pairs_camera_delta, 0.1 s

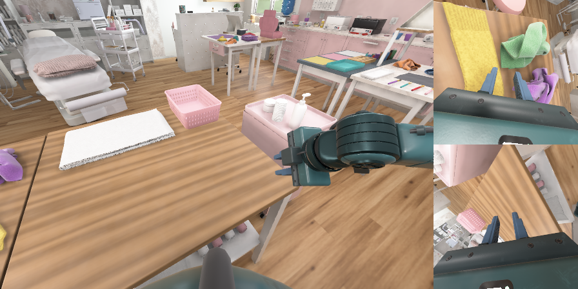R 159 50 430, -20 26 94, 0 96 -27, 28. L -801 168 466, -56 31 77, 2 -92 38, 36. Base. Head 0 40. Camera 1283, 0 -77 -64

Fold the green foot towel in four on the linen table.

R: position x=+0 y=+0 z=+0 | L: position x=-4 y=+0 z=+4 rotation rx=-5.4 ry=+2.3 rz=+5.7 | base forward=+0 left=+0 turn_left=+0.0
